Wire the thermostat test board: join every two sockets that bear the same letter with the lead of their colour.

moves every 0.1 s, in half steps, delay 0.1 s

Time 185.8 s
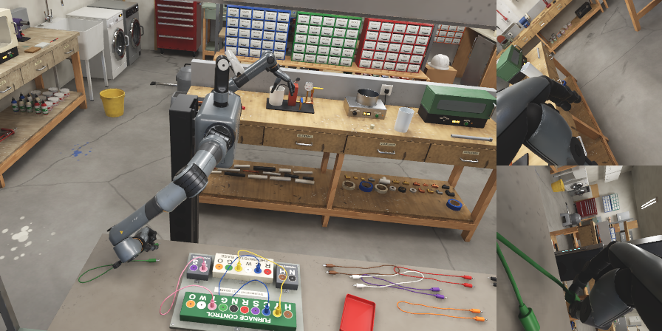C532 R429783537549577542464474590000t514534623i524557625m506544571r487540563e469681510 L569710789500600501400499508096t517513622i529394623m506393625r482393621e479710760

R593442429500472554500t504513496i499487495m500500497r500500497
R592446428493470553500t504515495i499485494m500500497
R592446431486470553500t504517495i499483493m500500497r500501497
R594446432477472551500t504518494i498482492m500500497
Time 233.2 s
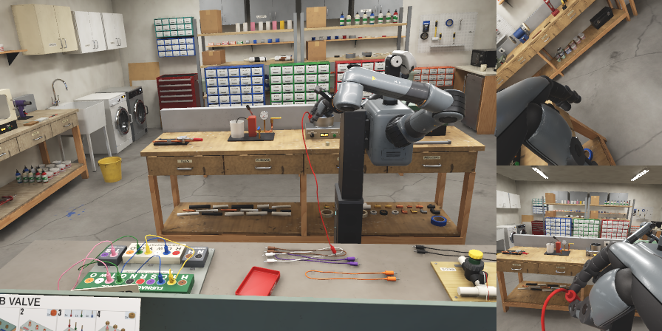C519 R550574586445568548534465587000t514535623i524558624m506545563r486543557e655566556 L742626821499600500401499513096t517513622i529394623m506393625r482393621e651626796

R468420503530492527500
R482434501524494518500
R489454502518496513500
R494476501510498507500t507517494
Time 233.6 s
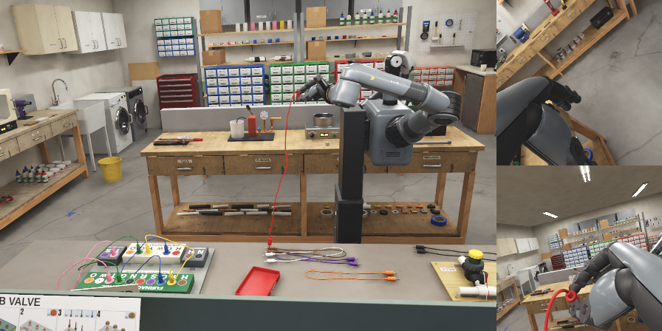C519 R541556586429544555536456582000t514535623i524558624m506545563r486543557e652567555 L742626821499600500401499513096t517513622i529394623m506393625r482393621e651626796

R497492500
hold
hold
hold
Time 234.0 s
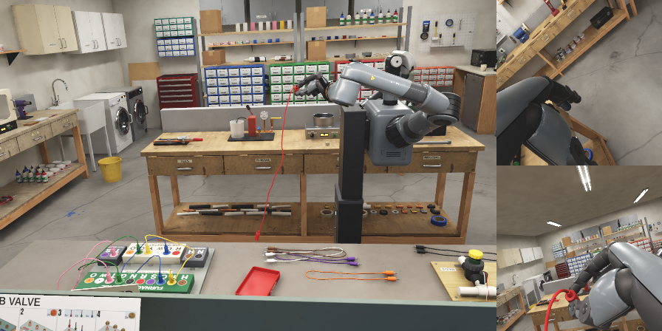C519 R540553586427539556537453580000t515535623i524558624m506545563r486543557e652568555 L742626821499600501401499513096t517513622i529394623m506393625r482393621e651626796

hold
hold
hold
hold
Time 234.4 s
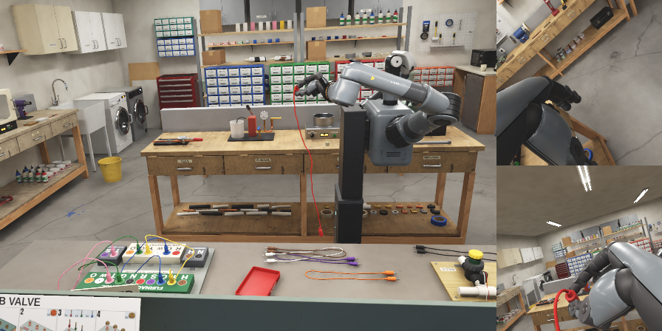C519 R541553586427539556537453580000t515535623i524558624m506545563r486543557e652568555 L742626821499600501401499513096t517513622i529394623m506393625r482393621e651626796

hold
hold
hold
hold
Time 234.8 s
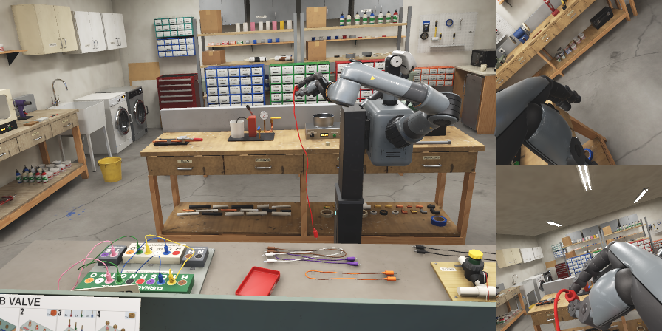C519 R540553586427539556537453580000t515535623i524558624m506545563r486543557e652568555 L742626821499600500401499513096t517513622i529394623m506393625r482393621e651626796

hold
hold
hold
hold
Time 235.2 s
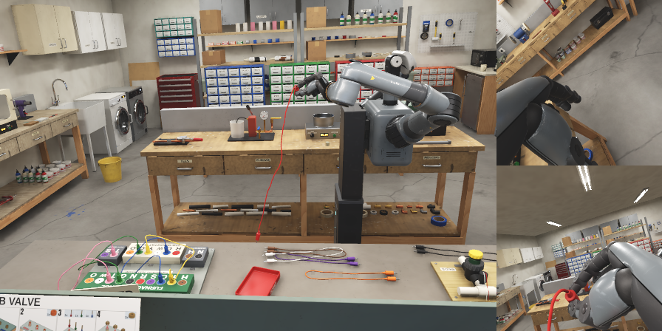C519 R540553586427539556537453580000t515535623i524558624m506545563r486543557e652568555 L742626821499600500401499513096t517513622i529394623m506393625r482393621e651626796

hold
hold
hold
hold
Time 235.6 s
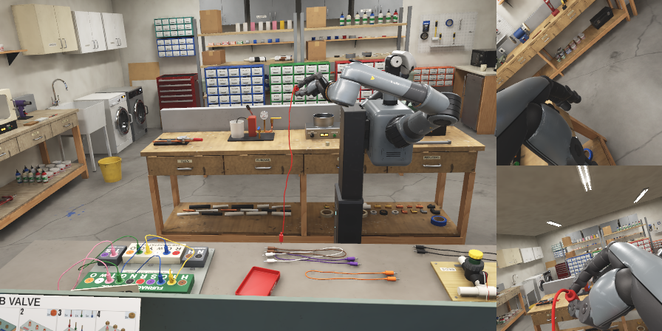C519 R540553586427539556537453580000t515535623i524558624m506545563r486543557e652568555 L742626821499600500401499513096t517513622i529394623m506393625r482393621e651626796

hold
hold
hold
hold
